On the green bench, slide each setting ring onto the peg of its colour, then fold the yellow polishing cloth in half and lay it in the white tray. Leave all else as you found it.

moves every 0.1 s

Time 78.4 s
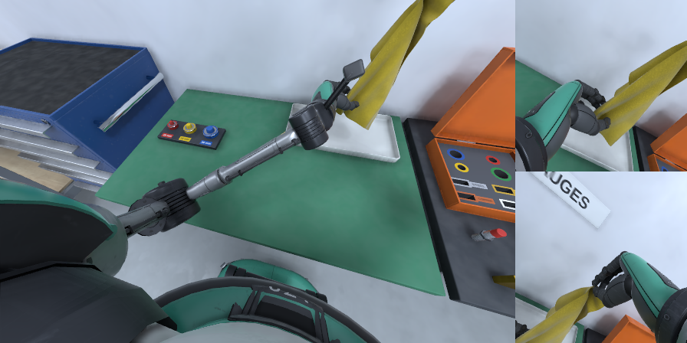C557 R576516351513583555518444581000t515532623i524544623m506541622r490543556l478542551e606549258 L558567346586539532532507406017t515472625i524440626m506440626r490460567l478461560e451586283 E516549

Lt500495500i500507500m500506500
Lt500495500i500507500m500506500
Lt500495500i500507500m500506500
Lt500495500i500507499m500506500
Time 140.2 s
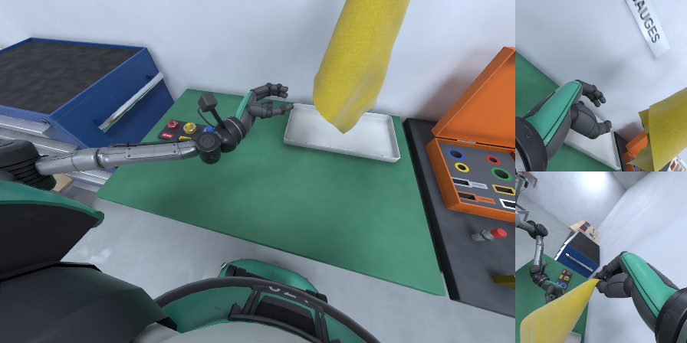C557 R544481335459590515415456531000t515547623i525553627m505537620r490543556l478542551e595509268 L516562341598497520520506402038t515480624i523427625m506427625r490460566l478461560e396552282 E516549

R494486516500517500500e500488496 L507495495501489491500
R495486516500517500500e498489497 L507495494501489491500
R495488515501516500500e499490497 L506496495501489492500
R495489512501515500500 L506496496501490492500
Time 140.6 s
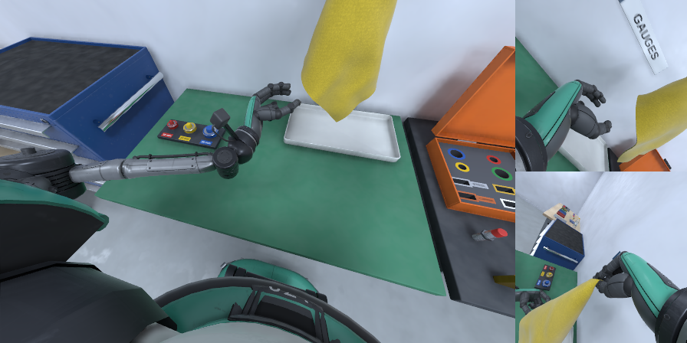C557 R542476341463590523424456548000t515547623i525553627m505537620r490543556l478542551e594504266 L519560339593486533534504406038t515480624i523427625m506427625r490460566l478461560e402560285 E516549

R496491510500514500500 L505497496500490493500
R497493508500513500500 L504498497500491493500
R497496505501512500500 L503499498501492494500
R498497503501508500500 L503500498501494496500
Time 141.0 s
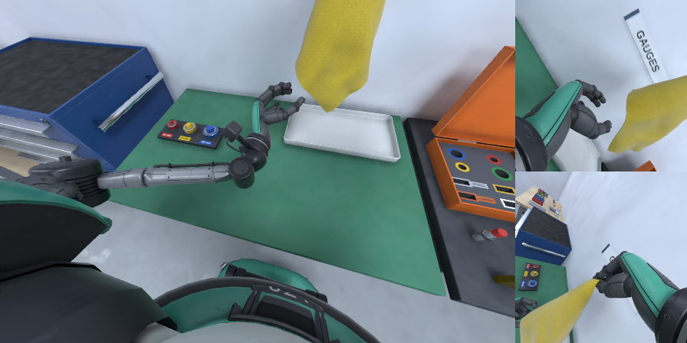C557 R541473345468590530435456562000t515547623i525553627m505537620r490543556l478542551e595502265 L520559339586477545547501412038t515480624i523427625m506427625r490460566l478461560e410568286 E516549

R500498501500504500500
hold
hold
hold
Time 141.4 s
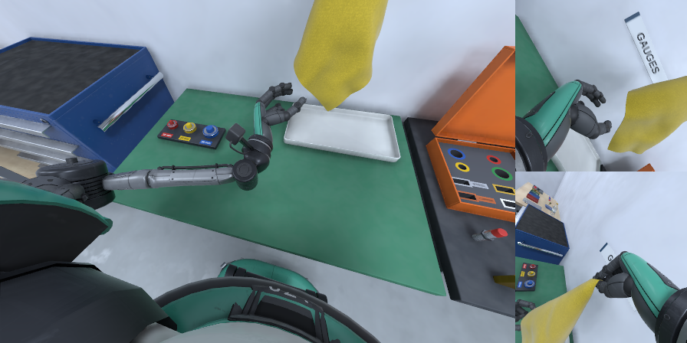C557 R541473346469590531437456564000t515547623i525553627m505537620r490543556l478542551e595501265 L521559339585475547549500413038t515480624i523427625m506427625r490460566l478461560e411569286 E516549

hold
L500499500
hold
hold
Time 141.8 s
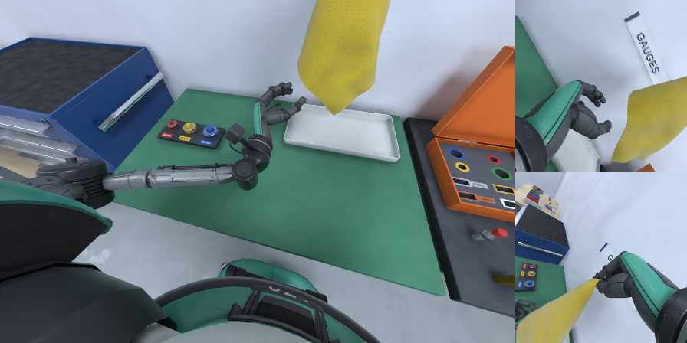C557 R541473346469590531437456564000t515547623i525553627m505537620r490543556l478542551e595501265 L521559339585476547549500413038t515480624i523427625m506427625r490460566l478461560e411569286 E516549

hold
hold
hold
hold
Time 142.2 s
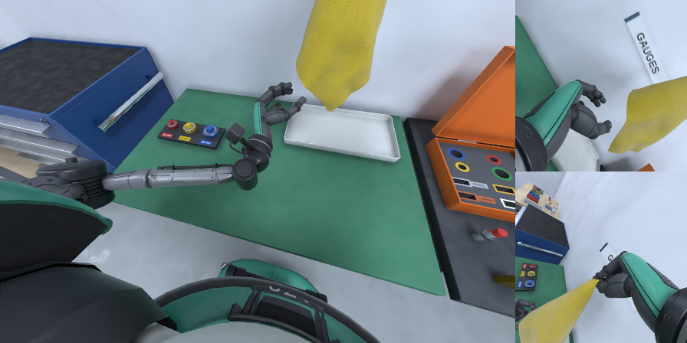C557 R541473346469590531437456564000t515547623i525553627m505537620r490543556l478542551e595501265 L521559339585476547549500413038t515480624i523427625m506427625r490460566l478461560e411569286 E516549

hold
hold
hold
hold
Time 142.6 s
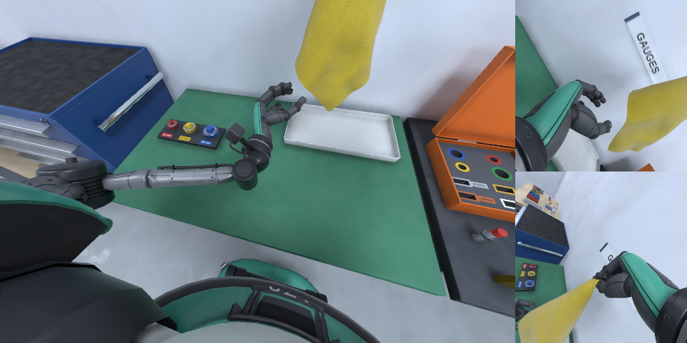C557 R541473346469590531437456564000t515547623i525553627m505537620r490543556l478542551e595501265 L521559339585476547549500413038t515480624i523427625m506427625r490460566l478461560e411569286 E516549

hold
hold
hold
hold
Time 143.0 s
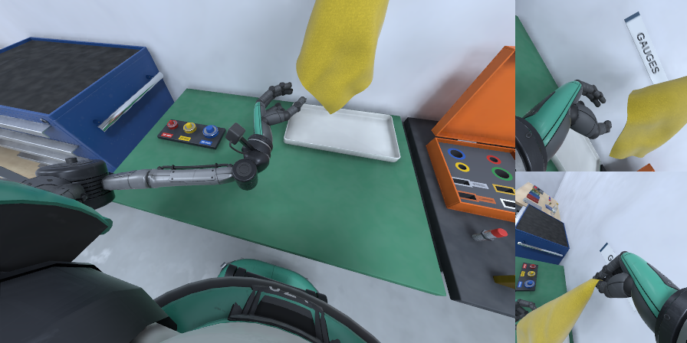C557 R541473346469590531437456564000t515547623i525553627m505537620r490543556l478542551e595501265 L521559339585476547549500413038t515480624i523427625m506427625r490460566l478461560e411569286 E516549

hold
hold
hold
hold
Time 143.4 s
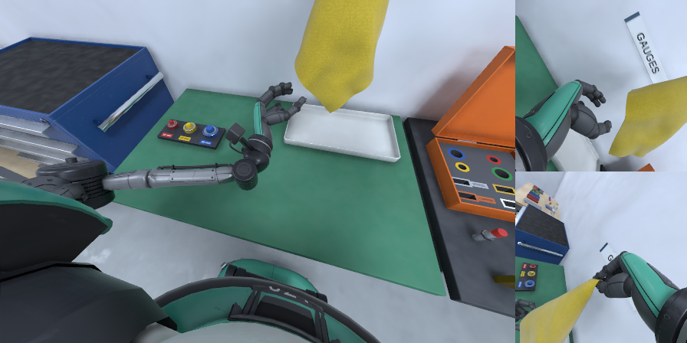C557 R541473346469590531437456564000t515547623i525553627m505537620r490543556l478542551e595501265 L521559339585476547549500413038t515480624i523427625m506427625r490460566l478461560e411569286 E516549

hold
hold
hold
hold
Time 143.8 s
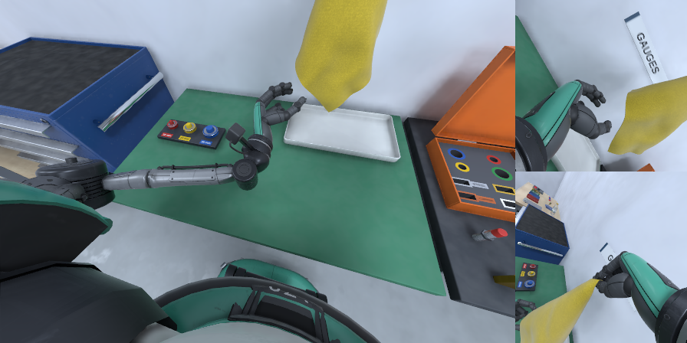C557 R541473346469590531437456564000t515547623i525553627m505537620r490543556l478542551e595501265 L521559339585476547549500413038t515480624i523427625m506427625r490460566l478461560e411569286 E516549

hold
hold
hold
hold
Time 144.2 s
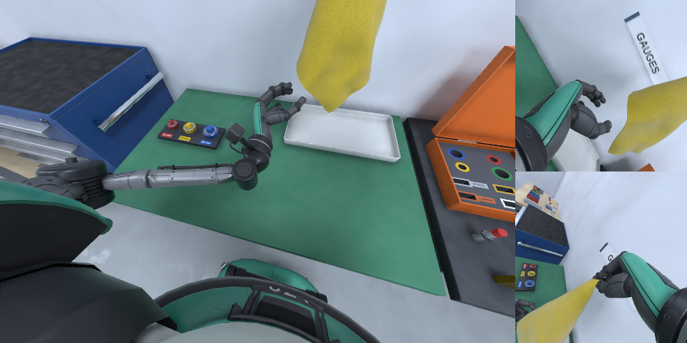C557 R541473346469590531437456564000t515547623i525553627m505537620r490543556l478542551e595501265 L521559339585476547549500413038t515480624i523427625m506427625r490460566l478461560e411569286 E516549

hold
hold
hold
hold
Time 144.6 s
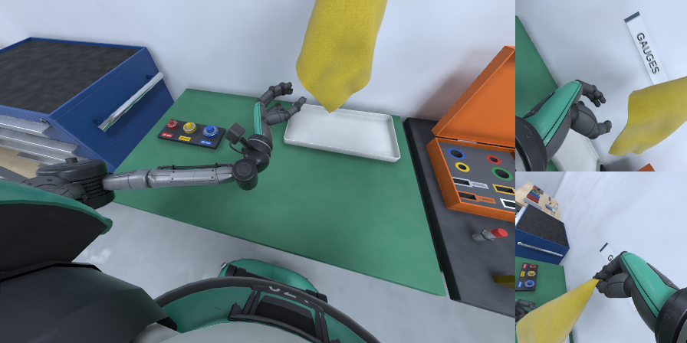C557 R541473346469590531437456564000t515547623i525553627m505537620r490543556l478542551e595501265 L521559339585476547549500413038t515480624i523427625m506427625r490460566l478461560e411569286 E516549

hold
hold
hold
hold
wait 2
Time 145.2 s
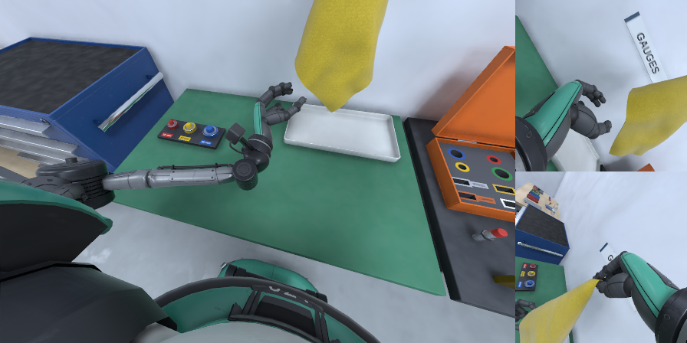C557 R541473346469590531437456564000t515547623i525553627m505537620r490543556l478542551e595501265 L521559339585476547549500413038t515480624i523427625m506427625r490460566l478461560e411569286 E516549

L500499501502502496500
L500497502503504491500
L501496502504505489500
L501495502505505488500
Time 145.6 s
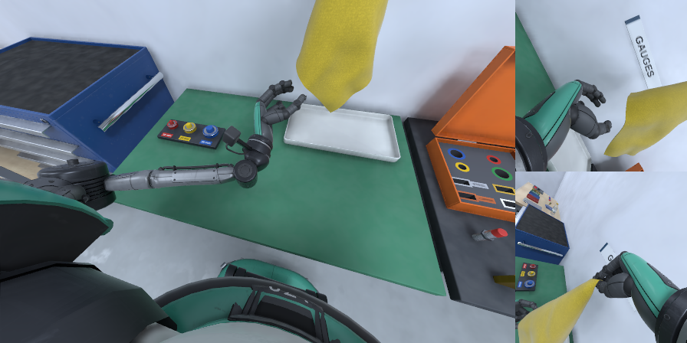C557 R541473346469590531437456564000t515547623i525553627m505537620r490543556l478542551e595501265 L521558339584467543546499411038t515480624i523427625m506427625r490460566l478461560e412570285 E516549

L501494503506505486500
L501494504506505485500
L502494504506506486500
L502494503506506486500
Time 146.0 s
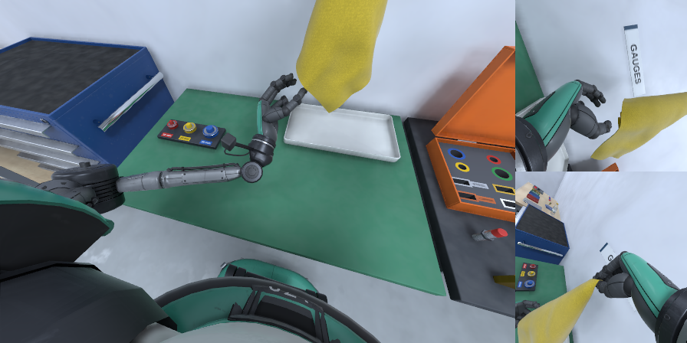C557 R541473346469590531437456564000t515547623i525553627m505537620r490543556l478542551e595501265 L521554340577445531537499407038t515480624i523427625m506427625r490460566l478461560e415573286 E516549

L501495503505505486500
L501496503505505487500
L502497502505505489500
L501498502504504490500
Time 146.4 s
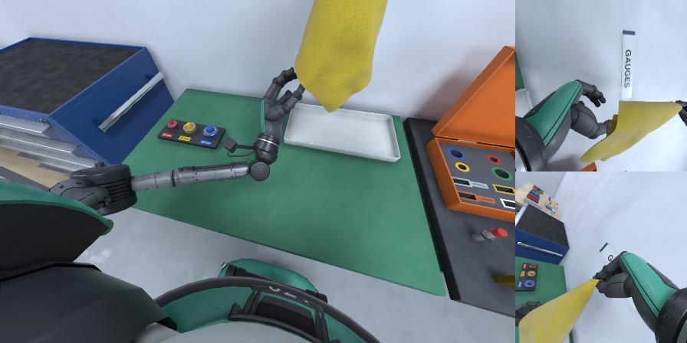C557 R541473346470590531437456564000t515547623i525553627m505537620r490543556l478542551e595501265 L521552341567429521529500404038t515480624i523427625m506427625r490460566l478461560e421575287 E516549

L500498501502502494500
hold
hold
hold
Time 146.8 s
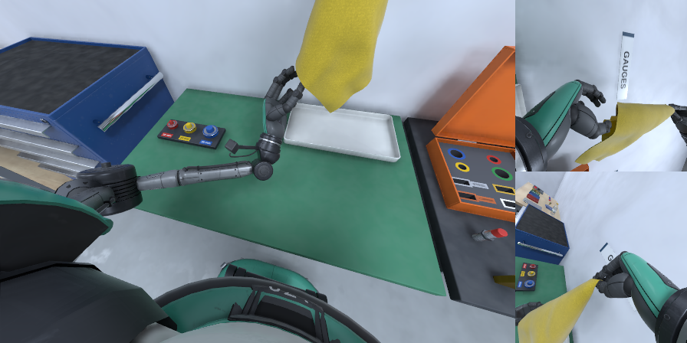C557 R541473346469590531437456564000t515547623i525553627m505537620r490543556l478542551e595501265 L521551341563425518527500404038t515480624i523427625m506427625r490460566l478461560e422576287 E516549

L500500500
hold
Lt500498500i500502500m500503500
L503496500t500496500i500504500m500504500
L507492501i500504500m500504500e505497505
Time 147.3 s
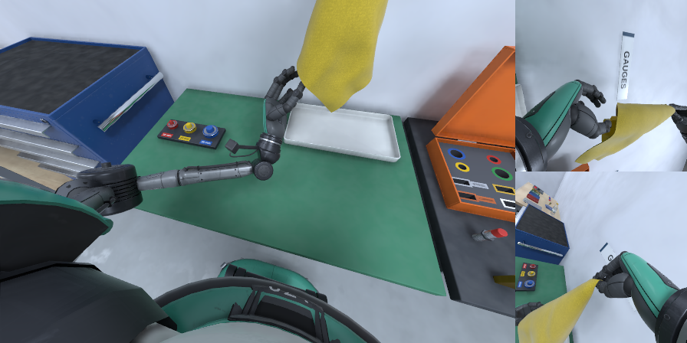C557 R541473346469590531437456564000t515547623i525553627m505537620r490543556l478542551e595501265 L522551341563425518527500404034t515478624i523428625m506429625r490460566l478461560e423576287 E516549

L510489502t500494500m500503499l501500499
L512487502t500500501m500501500l501500500
L513485502t500497499i500502499m500503499l500500499
L512485503t500501500i500501500m500499500l500500501
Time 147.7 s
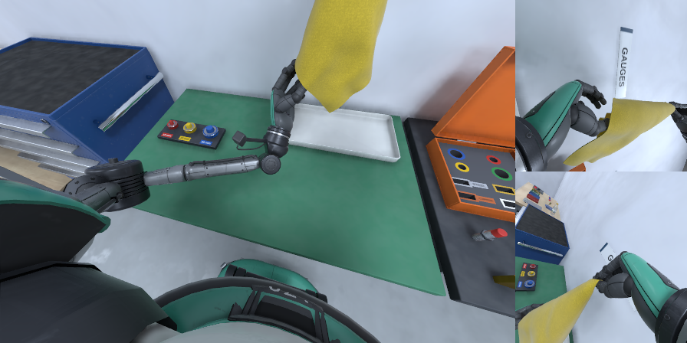C557 R541473346469590531437456564000t515547623i525553627m505537620r490543556l478542551e595501265 L526546342563425518528500404029t515475624i523431625m506431625r490460566l479461560e427575290 E516549

L511487503m500499500l500501500
L509489502l501500500
L507491501
L505494501
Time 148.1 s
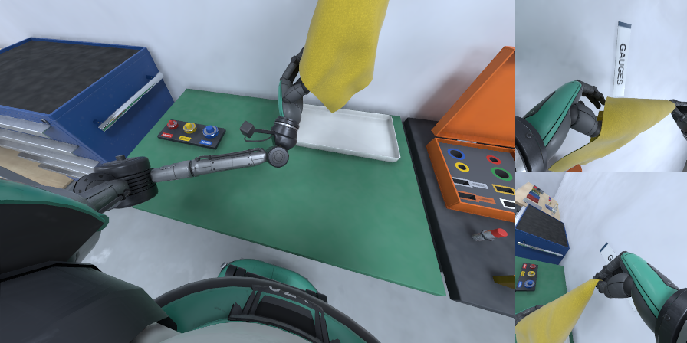C557 R541473346469590531437456564000t515547623i525553627m505537620r490543556l478542551e595501265 L531541344563425518527500404029t515475624i523432625m506431625r490460566l479461560e430575291 E516549

L502497501
hold
hold
hold
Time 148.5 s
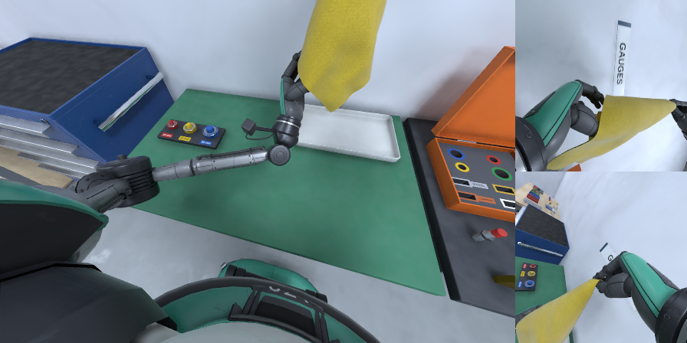C557 R541473346469590531437456564000t515547623i525553627m505537620r490543556l478542551e595501265 L532540344563425518528500404029t515475624i523432625m506431625r490460566l479461559e431575292 E516549

hold
Lm500501500
Lt500496500i500504500m500504500
hold
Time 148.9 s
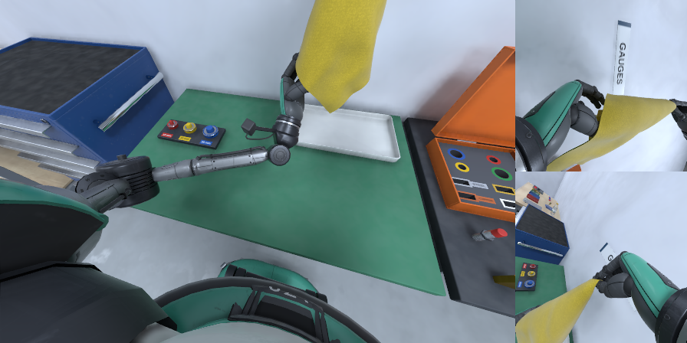C557 R541473346469590531437456564000t515547623i525553627m505537620r490543556l478542551e595501265 L532540344563425518528500404028t515475624i523432625m506431625r490460566l479461559e431575292 E516549

Lt500496500i500504500m500505500
Lt500496500i500504500m500505500
Li500504500
Lt500497500i500504500m500505500
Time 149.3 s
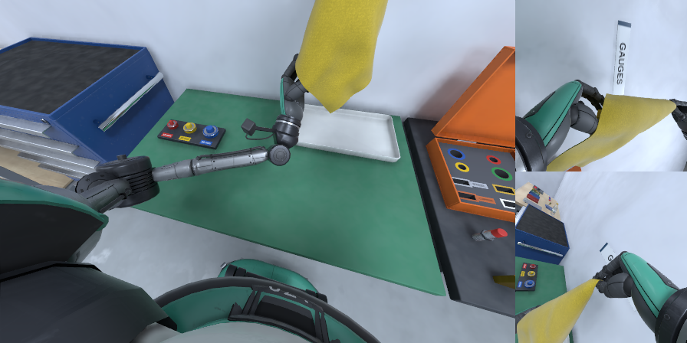C557 R541473346469590531437456564000t515547623i525553627m505537620r490543556l478542551e595501265 L532540344563425518528500404016t515469624i523438625m506438625r490460566l479461559e431575292 E516549

Lt500497500i500505500m500505500
Lt500496500i500504500m500505500
Li500505500m500505500
Lt500496500i500505500m500505500
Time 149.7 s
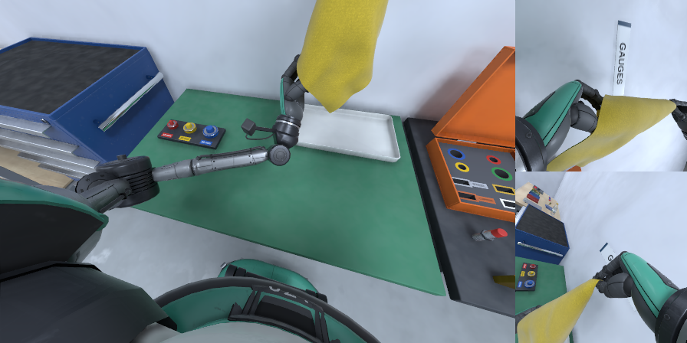C557 R541473346469590531437456564000t515547623i525553627m505537620r490543556l478542551e595501265 L532540344563425518528500404007t515465624i523443625m506444625r490460566l479461559e431575292 E516549

Lt500496500i500505500m500505500
Lt500496500i500505500m500505500
Lt500496500i500505500m500505500
Lt500496500i500506499m500505500
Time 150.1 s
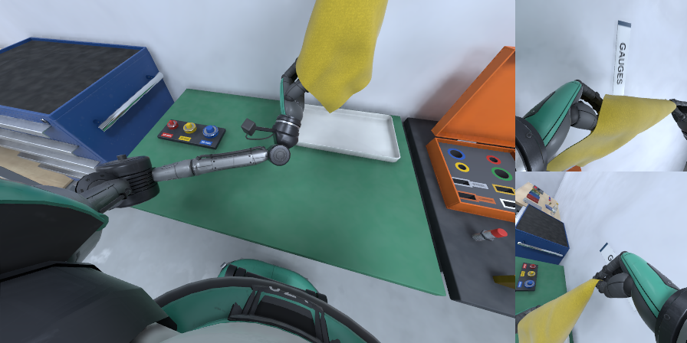C557 R541473346469590531437456564000t515547623i525553627m505537620r490543556l478542551e595501265 L532540344563425518528500404000t515463625i524448626m506449626r490460566l479461559e431575292 E516549

Lt500494500
Lt500493500
Lt500491497i499504498m499505497
Lt501485494i497507497m499509495r500500497l500500498
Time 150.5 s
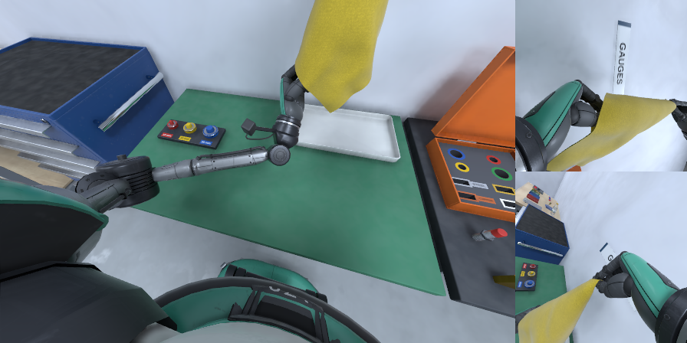C557 R541473346469590531437456564000t515547623i525553627m505537620r490543556l478542551e595501265 L532540344563425518528500404000t515462626i525451625m507449627r490460566l479461559e431575292 E516549

Lt502479492i496510496m498512494l500500497
Lr500500497
Lr500500497l501500497
Lm502509495r500500497
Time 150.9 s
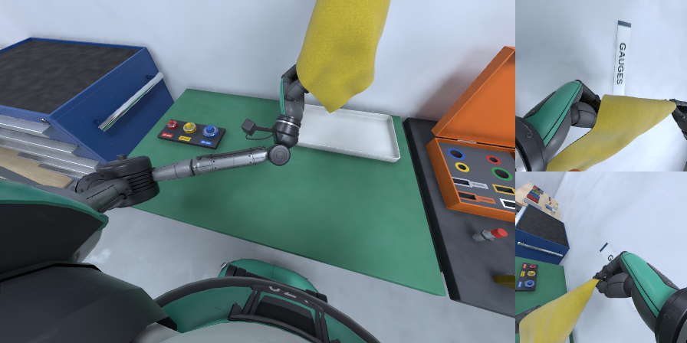C557 R541473346469590531437456564000t515547623i525553627m505537620r490543556l478542551e595501265 L532540344563425518528500404000t514461625i523452625m502453626r490460563l479461557e431575292 E516549

Lt503481493r500500497l501500498
Lr500500497l500500498
Ll500500498
Lr500499497l500500498
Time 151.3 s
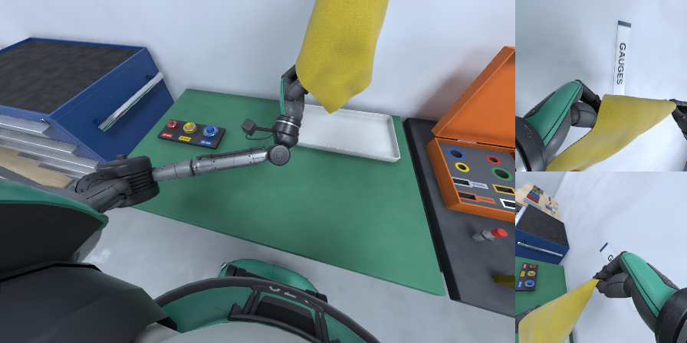C557 R541473346469590531437456564000t515547623i525553627m505537620r490543556l478542551e595501265 L532540344563425518528500404000t515460625i523452625m504452626r491460559l479461554e431575292 E516549

Ll500499498
hold
Lr499499499
Ll500499499
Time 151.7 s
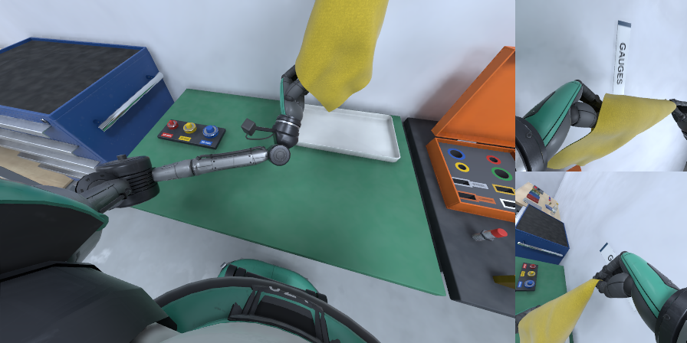C557 R541473346469590531437456564000t515547623i525553627m505537620r490543556l478542551e595501265 L532540344563425518528500404000t515460625i523452625m504452626r491459557l479460552e431575292 E516549

Lr499498499
hold
Ll500499500
hold
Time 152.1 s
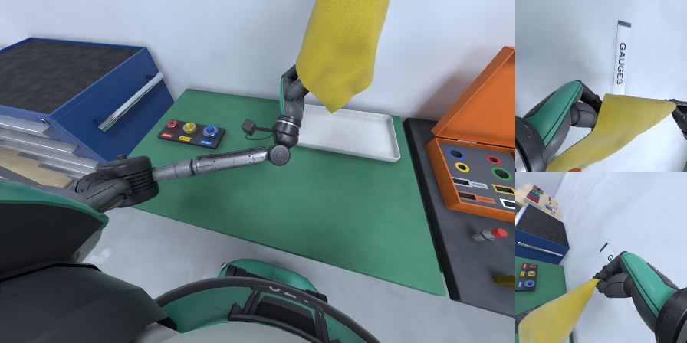C557 R541473346469590531437456564000t515547623i525553627m505537620r490543556l478542551e595501265 L532540344563425518528500404000t515460625i523452625m504452626r490458556l478458551e431575292 E516549

hold
hold
hold
hold
hold
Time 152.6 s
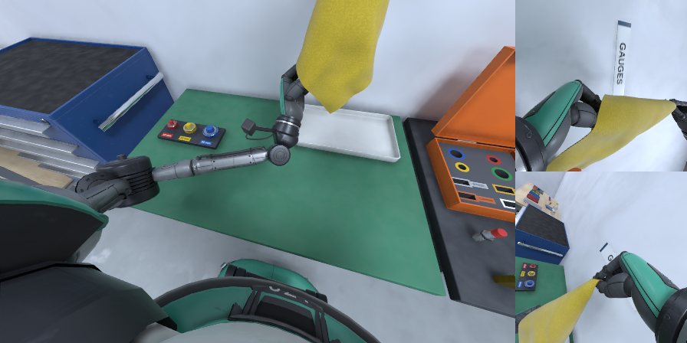C557 R541473346469590531437456564000t515547623i525553627m505537620r490543556l478542551e595501265 L532540344563425518528500404000t515460625i523452625m504452626r490458556l478458551e431575292 E516549

hold
hold
hold
R501502497500497500500 L504501499500500502500
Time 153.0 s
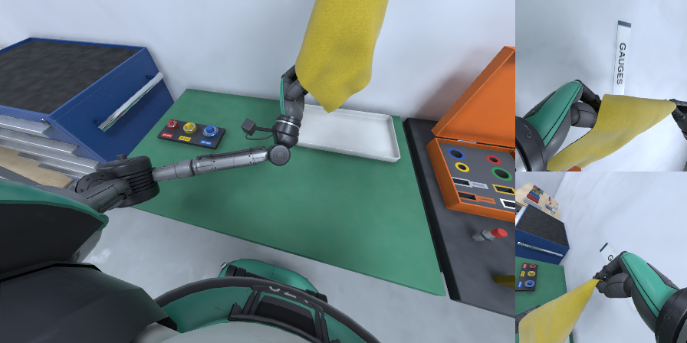C557 R541473345469590531437456564000t515547623i525553627m505537620r490543556l478542551e595501265 L532540344564425518528500404000t515460625i523452625m504452626r490458556l478458551e431575292 E516549

R501504494500494500500 L508504498499501504500
R502506493500493500500 L511506498499501506500
R503506492500491500500 L512506498499502507500
R504508490500489500500 L513506499499502508500e501495504
